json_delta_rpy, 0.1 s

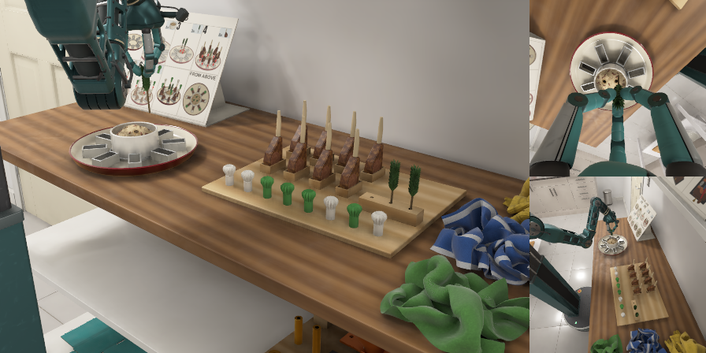R 451 280 1074, 2 1 -100, -100 -9 -2, 10, tips 0 -12 152, 12 7 151, -13 7 152. Base. Camera -402 -833 1415, 68 61 -40, 66 -75 -1

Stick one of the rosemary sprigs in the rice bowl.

{"arm": {"position": {"x": -4.2, "y": 10.8, "z": -9.9}, "grip": 0.00}}
